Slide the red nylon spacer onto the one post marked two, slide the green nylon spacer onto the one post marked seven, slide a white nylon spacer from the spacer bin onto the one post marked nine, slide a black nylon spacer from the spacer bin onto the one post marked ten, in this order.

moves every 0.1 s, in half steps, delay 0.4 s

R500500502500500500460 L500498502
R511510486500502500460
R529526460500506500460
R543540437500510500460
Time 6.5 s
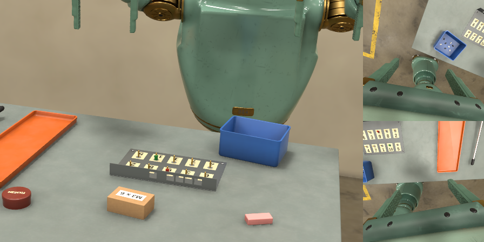C520 R464571574500600500400500505110e427539633 L582566560501600499400501505110e642526596

R551546427500512500460
R552548424498514500480
R552548424498514500500 L500500502
R552550424498512498500
R554550422498512498500
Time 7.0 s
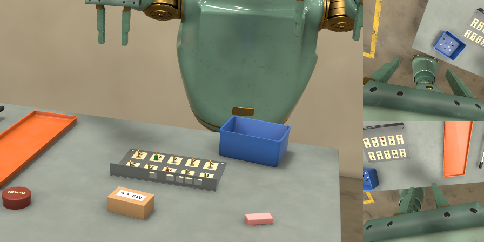C520 R471578564500600501401500510028e431539625 L582566560501600499400501505110e642525596

R554550422498512498500
R554550422498512500500
R552550423496514501500
R552552423496516501500
R548564432498514498500
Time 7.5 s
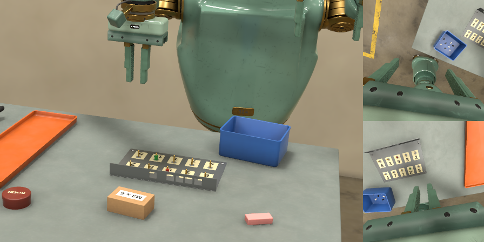C520 R486592543500600501402500522018e445543606 L582567560501600499400501505110e642526596

R538578446498508498500
R524582465
R511576482496502501500
R503552493
hold
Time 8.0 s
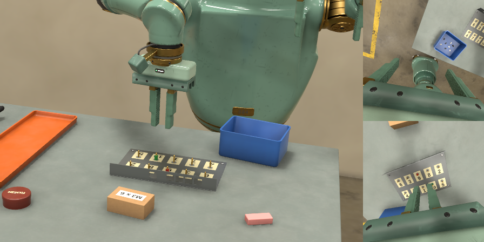C520 R500609523500600502406500534018e468553590 L582567560501600499400501505110e642526596

R500502500
hold
hold
R498508502
R498522502
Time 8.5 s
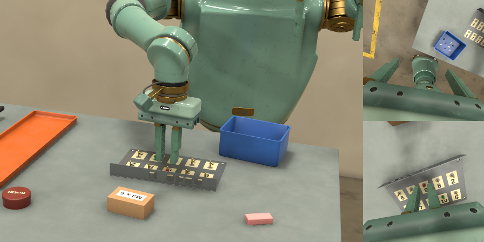C520 R502623519500600500406500535018e475562587 L582567560501600499400501505110e642526596

R500528502
R502526502
R500516502
R500506502
hold
hold
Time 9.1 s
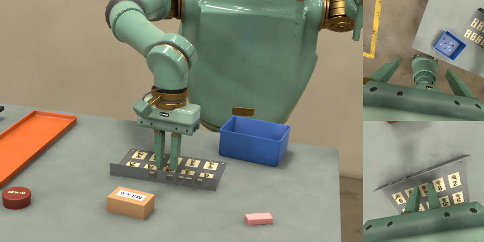C520 R502626520500600500406500535018e475565587 L582567560501600499400501505110e642526596

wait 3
R500496502
hold
hold
R500500502500500500482
hold
R498500502
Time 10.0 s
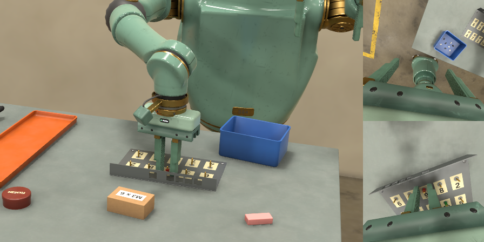C520 R502629520500600500406500535018e475566587 L582567560501600499400501505110e642526596

hold
hold
hold
R500492500
R500482502
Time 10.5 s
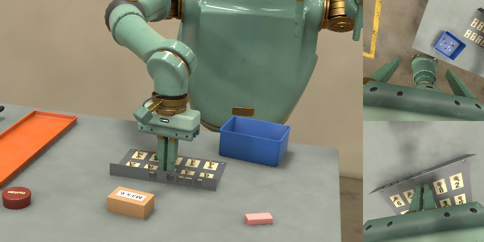C520 R502629520500600500406500535006e474566587 L582567560501600499400501505110e642526596

R500474502
R496470503
R479470506
R459476510
R438486516
R424496519e441490522
R436508517
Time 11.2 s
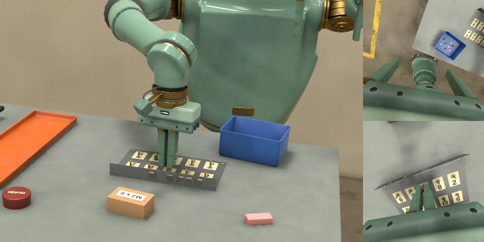C520 R502624520500600500406500535006e474563587 L582567560501600500400501505110e642526596

R460514512
R481510506
hold
hold
hold
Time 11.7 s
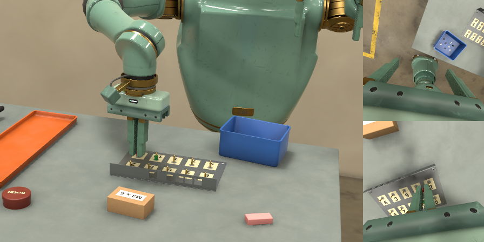C520 R486622524500600500406500535006e461561592 L582567560501600499400501505110e642526596

R500502500
R500504500
R500504502
R500504502
hold
R500502500
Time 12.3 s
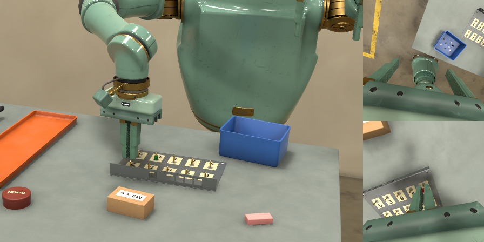C520 R483624524500600500406500535006e459562593 L582567560501600499400501505110e642526596

hold
R500502502
R500504502
R500508500
R500508500
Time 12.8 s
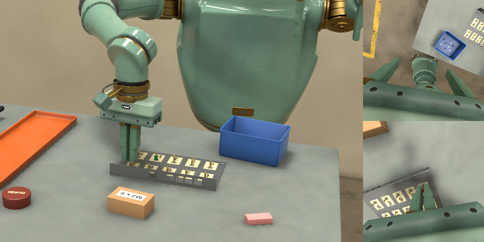C520 R483625524500600500406500535006e459563593 L582567560501600499400501505110e642526596

R500508502
R500508502
R500508502
R500506500
hold
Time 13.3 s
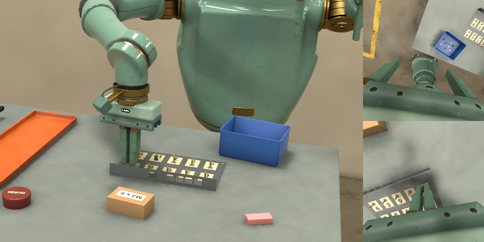C520 R483627524500600500406500535006e459564592 L582567560501600499400501505110e642526596

hold
hold
hold
hold
R500500502500498500512
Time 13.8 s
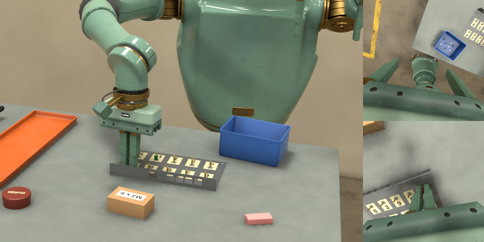C520 R483629524500600500406500535006e459565592 L582567560501600499400501505110e642526596

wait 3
R500496500
R500494500
R500482502
R501464504
R516460517
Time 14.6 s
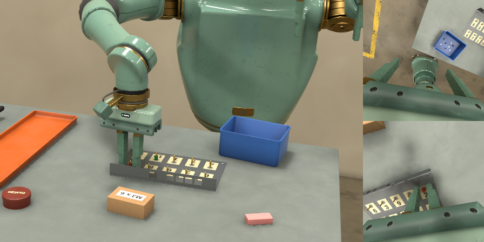C520 R483629524500600500406500534018e459565592 L582567560501600499400501505110e642526596

R543468541
R554492555
R551518551
R536536536
R516540517
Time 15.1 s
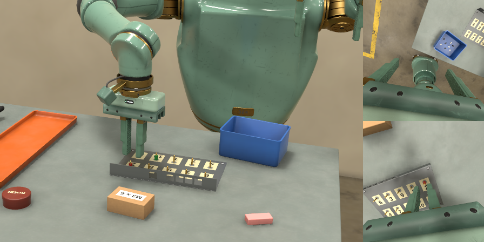C520 R486622526500600500406500534018e458561593 L582567560501600500400501505110e642526596

R505530505
hold
hold
hold
R500498500500502500482
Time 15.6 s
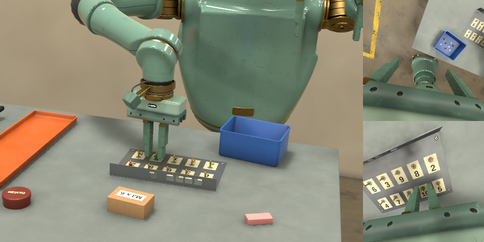C520 R495629536500600500406500534018e454562595 L582567560501600500400501505110e642526596

hold
R500498500
hold
hold
hold
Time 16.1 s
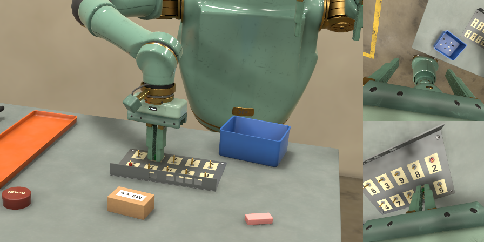C520 R496629535500600500406500535006e455562595 L582567560501600499400501505110e642526596

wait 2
R500490500
R500482500
R500476500
R502472500
R520472496
R541476492
R563486488
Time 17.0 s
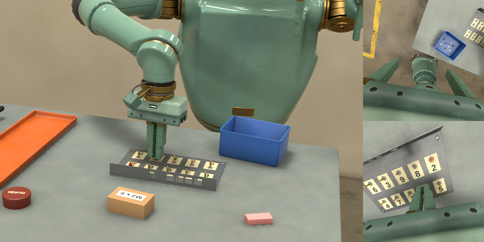C520 R496627535500600500406500535006e455562595 L582567560501600500400501505110e642526596

R575498485
R563508488
R543514492
R520510496
hold
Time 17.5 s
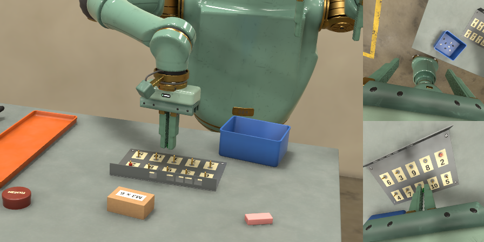C520 R504621533500600500406500535006e461558592 L582567560501600499400501505110e642526596

hold
R500500502
R502502502
R502504500
R500504500
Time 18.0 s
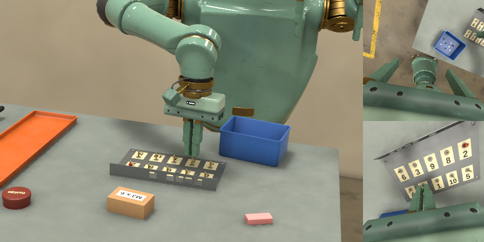C520 R514624531500600500406500535006e470560589 L582567560501600499400501505110e642526596

hold
R500502502
R500502502
R500502500
R500504500
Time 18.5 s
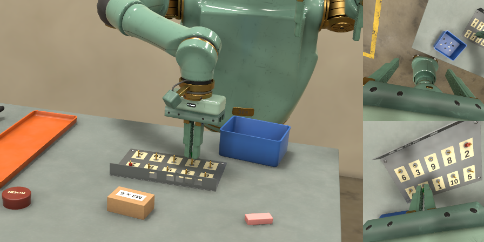C520 R515625531500600500406500535006e470561588 L582567560501600500400501505110e642526596

R500506502
R500508502
R500510502
R500508502
R500508500
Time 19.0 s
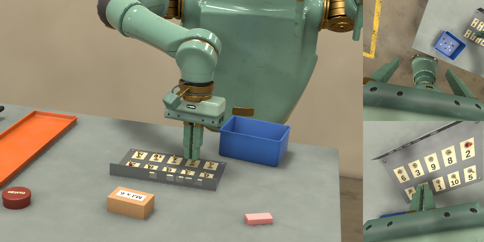C520 R515626531500600500406500535006e470561588 L582567560501600499400501505110e642526596

R500508500
hold
hold
hold
R500500502500500500510
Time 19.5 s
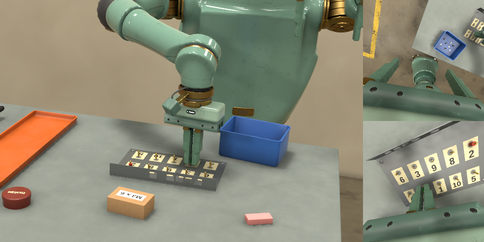C520 R515629531500600500406500535006e470563588 L582567560501600499400501505110e642526596

R500500502500500500508
hold
hold
R500496500
R500494500
R500480502498498500500e498480502
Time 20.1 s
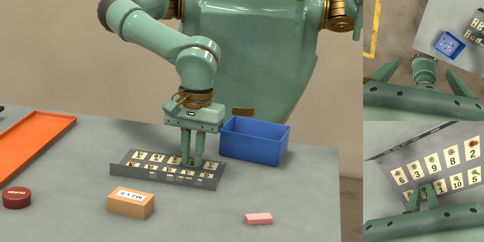C520 R515629531500600500406500535016e470563588 L582567560501600499400501505110e642526596

R500458502494492501500
R507444507491486504500
R523442514486480503500
R529454515486474501500
R523474512489468496500
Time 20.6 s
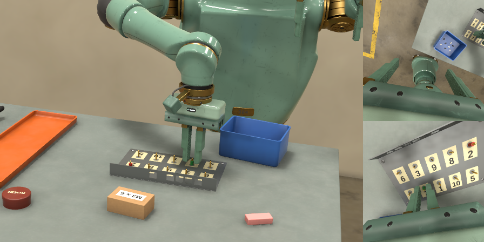C520 R515626531500600499406500534014e470561588 L582567560501600500400501505110e642526596

R516488509491466494500
R516494509493466493500
R520492510493464493500
R523492512493464493500
R523492514493466493500
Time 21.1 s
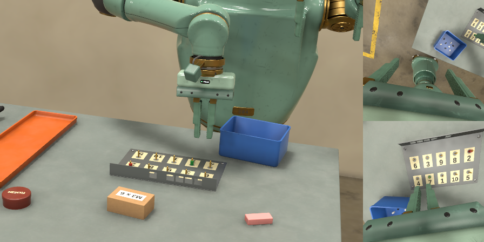C520 R520615534502599487401503510014e466554590 L582567560501600500400501505110e642526596

R525492515493466493500
R527492515491466494500
R529492515491466494500
R529492515493466493500
R529492515493466493500
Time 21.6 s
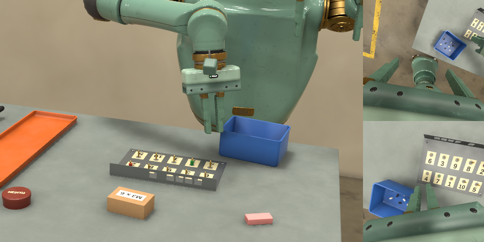C520 R526613537513598483403509476014e462558592 L582567560501600500400501505110e642526596

R530492517493464493500
R528492517492466491500
R527494515492466491500
R529492513493466493500
R529492515493466493500
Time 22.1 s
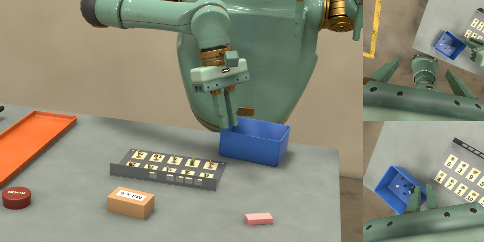C520 R534611541525595481417511445014e460561592 L582567560501600500400501505110e642526596

R530492517493466493500
R530492517493464493500
R529492515491464494500
R527492513491466494500
R527492515493466493500
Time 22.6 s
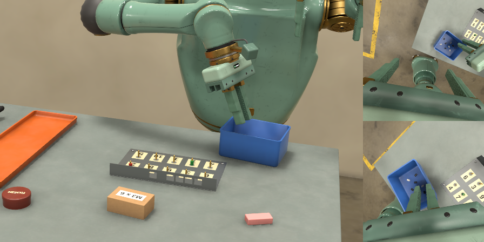C520 R542609544537592485441511420014e460566592 L582567560501600500400501505110e642526596

R525492513493466493500
R523494512493466493500
R516496509493466493500
R514498508492466491500
R518500509492466491500
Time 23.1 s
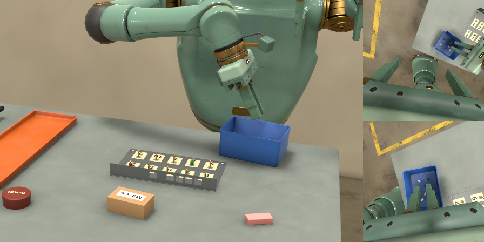C520 R550607548547588492471507404014e463570591 L582567560501600499400501505110e642526596

R525504513495466493500
R525510513498466492500
R518522511500466490500
R511522506500474492500
R504510501499488496500
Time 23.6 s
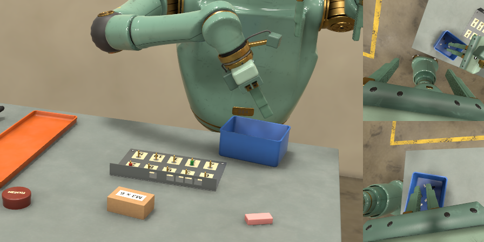C520 R555607551554584503505501400014e466575590 L582567560501600499400501505110e642526596

R500500502
hold
hold
R502522500500496502496
R504544499500490502500
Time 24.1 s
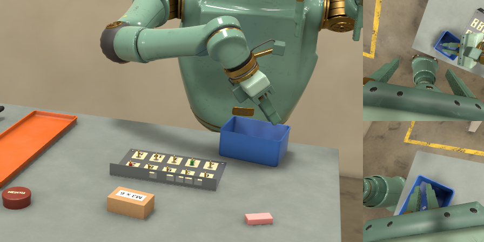C520 R559611552557581515526500404014e472581589 L582567560501600500400501505110e642526596

R502556500500492500500
R500556498
R500546500
R500532502500500500500
R500520502
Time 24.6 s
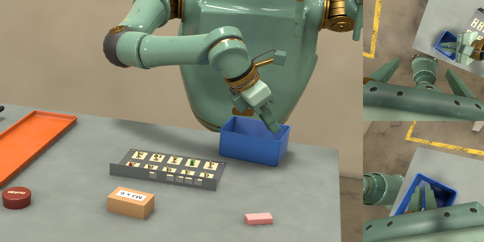C520 R559618552556581518531500405010e473583589 L582567560501600499400501505110e642526596

R500510500
R500506500
hold
hold
hold
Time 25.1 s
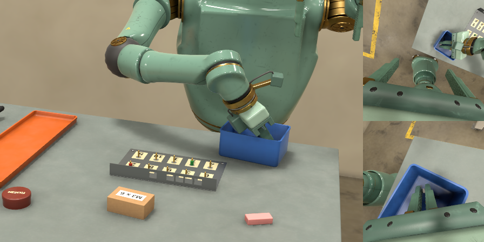C520 R559628552556581518531500405010e474590591 L582567560501600499400501505110e642526596

hold
R500498502
hold
hold
R500498500500500500490
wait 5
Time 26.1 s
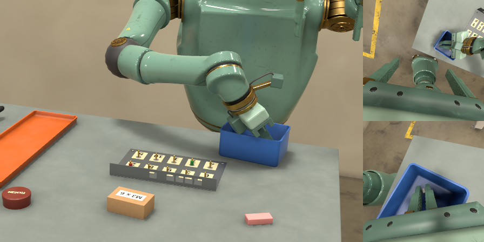C520 R559628552556581518531500405008e474590591 L582567560501600499400501505110e642526596

R500476502497500505500
R498452502496500513500
R496436501492500524500
R493432497490500531500
R480446490488500535500
R464462481490500534500
